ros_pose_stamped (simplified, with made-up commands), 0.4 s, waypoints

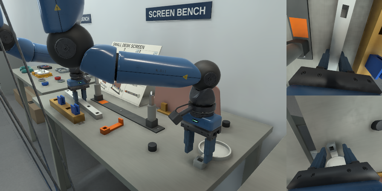R 255 -478 39, 0 0 -100, 36 93 0, 53. L 463 173 15, -1 0 -100, -90 43 1, 31. Base. Camera -247 -577 387, 83 45 -33, 47 -88 -2
right_pose: {position: {x: 0.2553, y: -0.4785, z: 0.0395}, orientation: {x: -0.186, y: -0.983, z: 0.000, w: 0.001}}
right_gripper: {position: 0.0531}
left_pose: {position: {x: 0.4632, y: 0.1725, z: 0.0147}, orientation: {x: 0.534, y: -0.845, z: -0.002, w: 0.003}}
left_gripper: {position: 0.0311}
base: {forward: 0.0000, left: 0.0000, turn_left: 0.000}

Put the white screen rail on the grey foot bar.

right_pose: {position: {x: 0.2555, y: -0.4785, z: 0.0396}, orientation: {x: -0.186, y: -0.983, z: 0.000, w: 0.001}}
left_pose: {position: {x: 0.4626, y: 0.1706, z: 0.0254}, orientation: {x: 0.534, y: -0.845, z: -0.001, w: 0.003}}
left_gripper: {position: 0.0001}
base: {forward: 0.0001, left: -0.0001, turn_left: 0.000}
